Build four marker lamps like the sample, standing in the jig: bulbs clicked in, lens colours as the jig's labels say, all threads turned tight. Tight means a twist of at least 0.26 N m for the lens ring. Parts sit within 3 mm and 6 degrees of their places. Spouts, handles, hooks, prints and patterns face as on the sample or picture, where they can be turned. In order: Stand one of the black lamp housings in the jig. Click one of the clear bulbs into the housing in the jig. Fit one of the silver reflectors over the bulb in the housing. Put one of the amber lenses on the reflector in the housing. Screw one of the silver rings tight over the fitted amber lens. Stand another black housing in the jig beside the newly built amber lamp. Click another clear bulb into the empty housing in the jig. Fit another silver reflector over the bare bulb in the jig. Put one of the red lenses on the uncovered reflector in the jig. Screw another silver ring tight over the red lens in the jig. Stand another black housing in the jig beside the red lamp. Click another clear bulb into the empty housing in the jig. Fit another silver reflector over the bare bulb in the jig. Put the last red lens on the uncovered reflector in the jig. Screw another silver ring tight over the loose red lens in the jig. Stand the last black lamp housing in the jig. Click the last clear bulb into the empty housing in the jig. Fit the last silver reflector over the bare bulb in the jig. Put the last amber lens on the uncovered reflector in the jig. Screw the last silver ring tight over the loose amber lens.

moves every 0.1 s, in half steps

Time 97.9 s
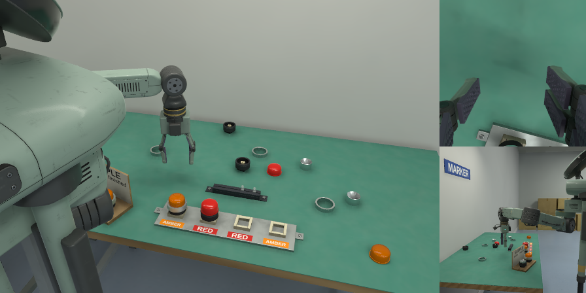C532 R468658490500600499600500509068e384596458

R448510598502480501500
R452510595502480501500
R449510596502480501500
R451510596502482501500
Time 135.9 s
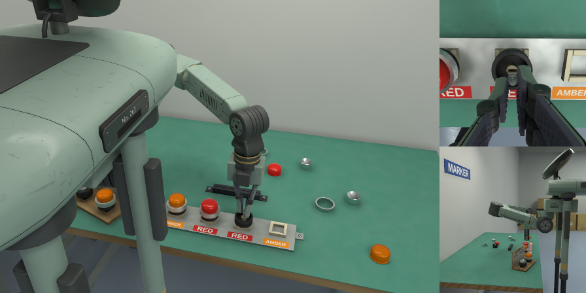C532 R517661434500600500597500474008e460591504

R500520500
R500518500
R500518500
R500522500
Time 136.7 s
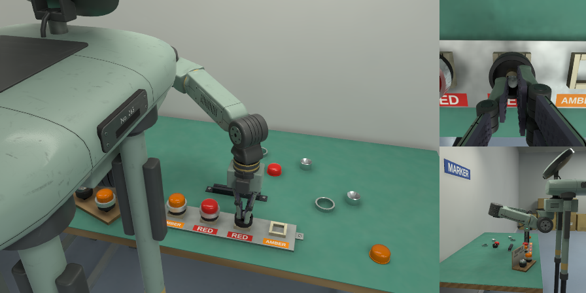C532 R517666434500600500597500475008e461592504

R500512500
R500500500
R500496500
hold
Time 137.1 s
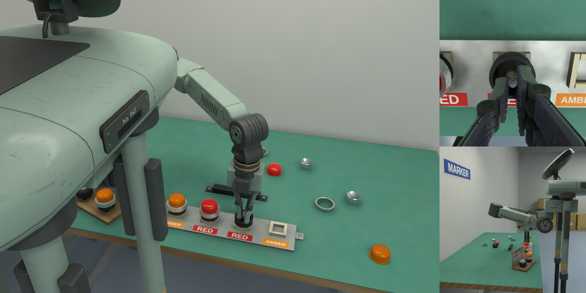C532 R517666434500600500597500474008e461592504

hold
hold
hold
R500500500500500500510
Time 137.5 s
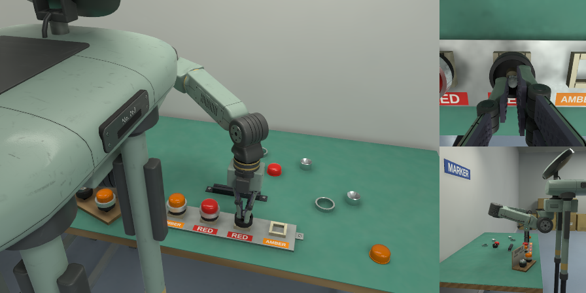C532 R517666434500600500597500474008e461592504

R500500500500500500508
hold
hold
R500498500
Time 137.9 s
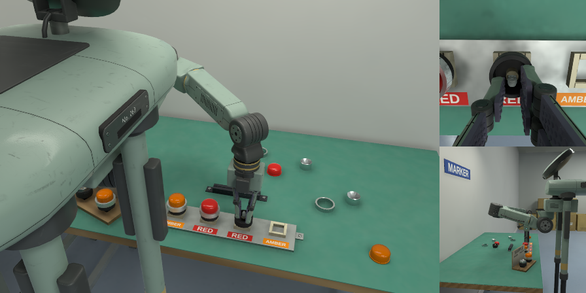C532 R517666434500600500597500474016e461592504

R499484502
R499468502
R499470502
hold
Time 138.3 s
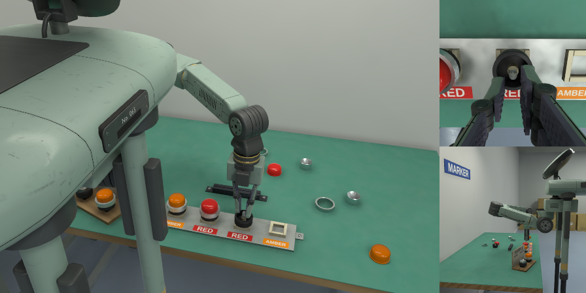C532 R517661434500600500597500474016e460590504

hold
hold
hold
R500500500500500500484
hold
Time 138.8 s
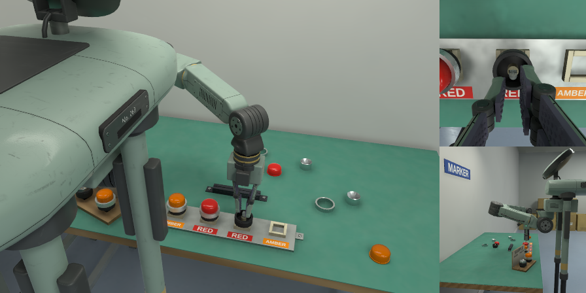C532 R517661434500600500597500474012e460590504

hold
hold
hold
R500506500
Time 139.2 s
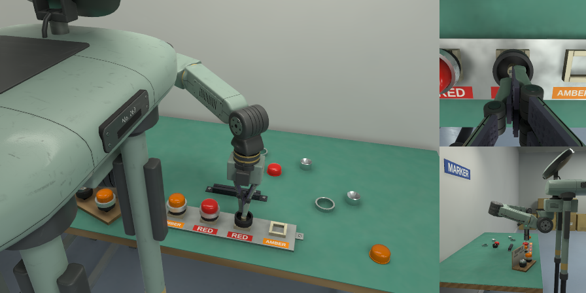C532 R517661434500600500597500474000e460590504

R500512500
R500518500
R500522500
R501522498
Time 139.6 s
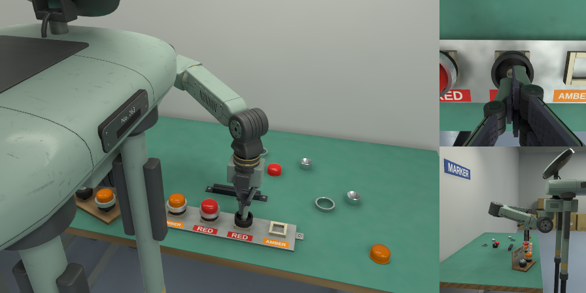C532 R517663434500600500597500474000e460591504

R500530500
R499532502
R499532502
R500516500e500516504
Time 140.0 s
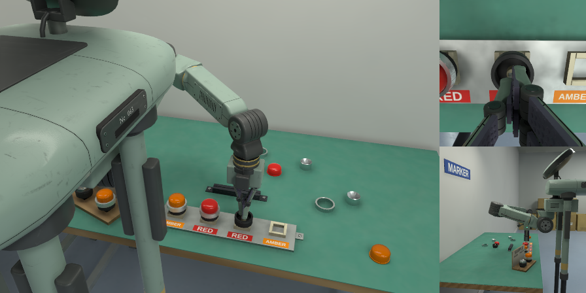C532 R517663434501600501597500474000e461590504

R500498500
R500492500
hold
hold
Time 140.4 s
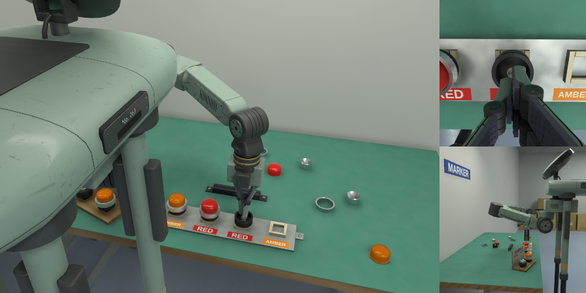C532 R517662434500600500597500474000e460591504

hold
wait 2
R500498500500500500540
R500498500500500500540
R500496500500500500540
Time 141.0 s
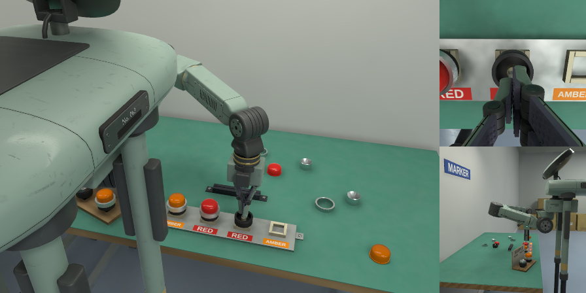C532 R517662434500600500597500474002e460591504

R500492500500500500540
R500476500500500500540
R504462506500500500535
R523464529
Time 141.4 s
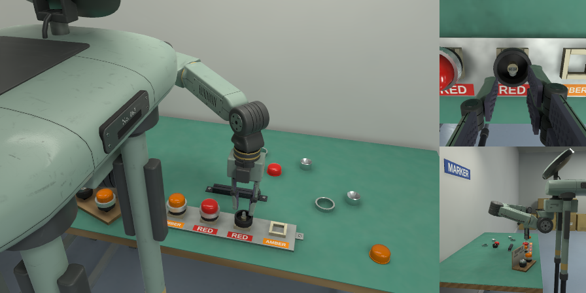C532 R517657434500600500597500474035e459589504

R545476553
R559492572
R565502582e499522508
R568508585e506524507
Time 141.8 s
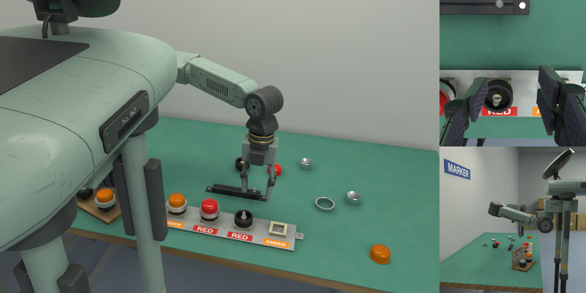C532 R528654448500600499597500474052e457591505

R569510588e514524504
R569510588
R569510588
R570510586
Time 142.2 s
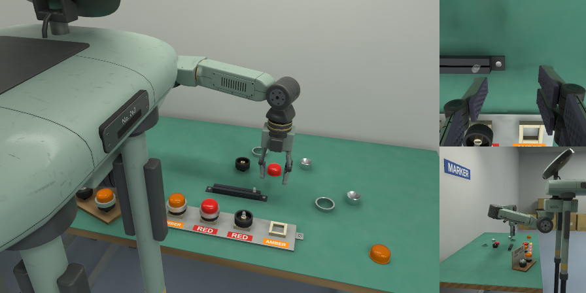C532 R542656466499600499597500474052e461595505

R572510587
R572510587
R570510586
R570510586
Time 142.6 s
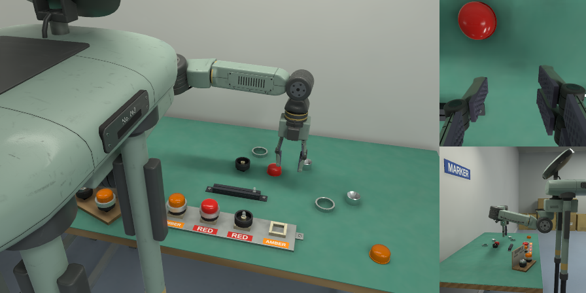C532 R556658483499600499597500474052e468598504

R572510587
R567514582
R563518576
R551526560
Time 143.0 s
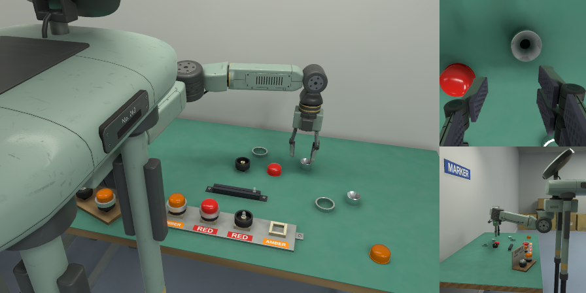C532 R569661500499600499597501474052e480602500

R534530538
R516522518
hold
hold
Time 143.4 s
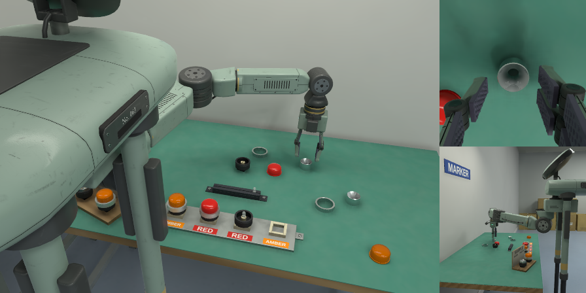C532 R574665506500600499597500474052e484605498

hold
R500514500
R500528500
R500532500
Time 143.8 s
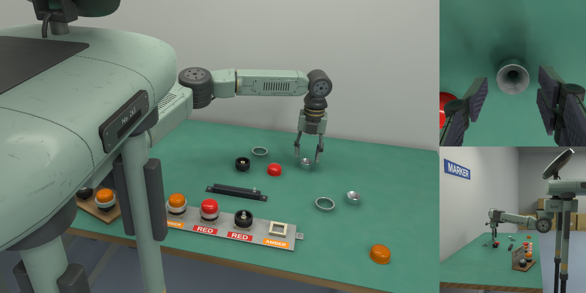C532 R574668506500600500597500474052e484606498

R500522500
R501512498
hold
hold
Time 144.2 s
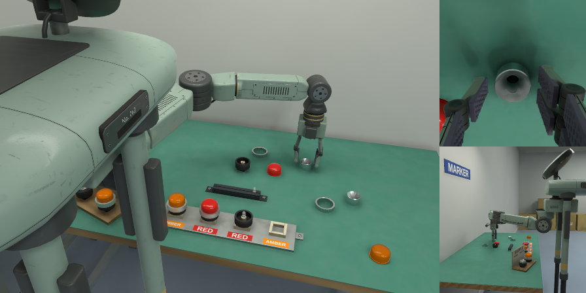C532 R574671506500600500597500474052e484608498

hold
R500500500500500500476
hold
hold
hold
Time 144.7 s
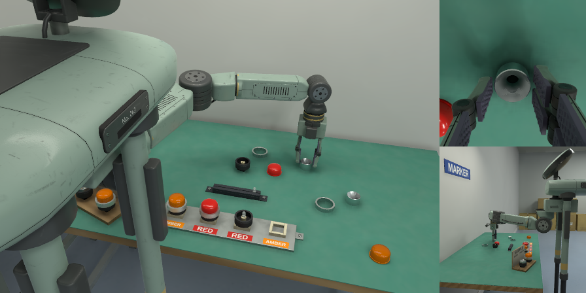C532 R574671506500600500597500474038e484608498

hold
hold
hold
hold
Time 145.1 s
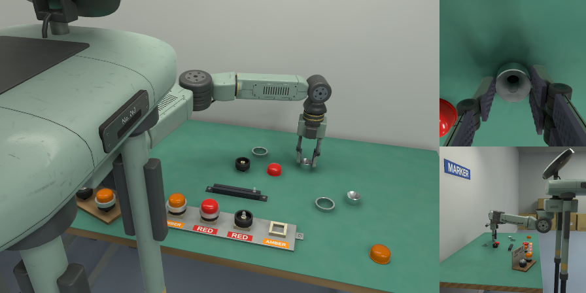C532 R574671506500600500597500474036e484608498

R500488500
R500468500
R490450487
R473446467
